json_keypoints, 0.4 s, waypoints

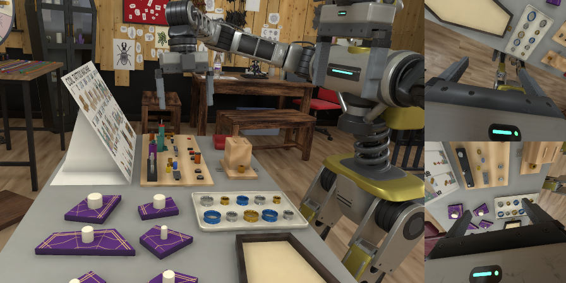R 485 -99 215, -7 16 -98, -100 2 8, 110. L 328 252 319, 0 0 -100, 0 -100 0, 110. Base. Camera 728 706 383, -35 -89 -30, -94 35 7
{"right": {"points": [494.0, -118.7, 332.7, 549.9, -100.4, 209.5, 420.3, -98.2, 219.7]}, "left": {"points": [328.3, 251.7, 439.1, 328.4, 186.8, 319.0, 328.3, 316.8, 319.1]}, "base": [0.0, 0.0, 0.000]}

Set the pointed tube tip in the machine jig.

{"right": {"points": [499.0, -100.2, 346.3, 562.8, -111.0, 226.2, 434.8, -88.5, 226.5]}, "left": {"points": [328.2, 251.5, 439.2, 328.3, 186.6, 319.2, 328.3, 316.6, 319.2]}, "base": [-0.1, 0.0, 0.000]}
